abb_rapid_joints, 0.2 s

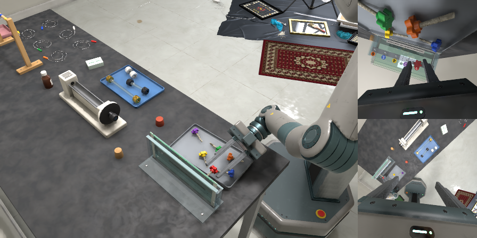R joints 112 2 -94 59 -69 98 -122, 675 49 583, 0 0 -100, 0 -100 0, 128. L joints 31 47 -97 106 -27 -107 -23, 476 427 76, 69 65 -31, -71 55 -43, 38. Torso joints 911. Camera 507 1005 888, 10 -69 -72, -99 -12 -1
T_ROB_R: MoveAbsJ [112.0,1.6,-94.2,59.2,-69.3,98.1,-121.8], vmax, fine, tool0;
T_ROB_R: g_MoveTo 128.0;
T_ROB_L: MoveAbsJ [30.8,46.5,-97.4,105.7,-27.0,-107.4,-22.5], vmax, fine, tool0;
T_ROB_L: g_MoveTo 38.4;
Set_torso [911.2];

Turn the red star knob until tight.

T_ROB_L: MoveAbsJ [23.0,46.8,-86.6,105.6,-32.5,-103.9,11.1], vmax, fine, tool0;
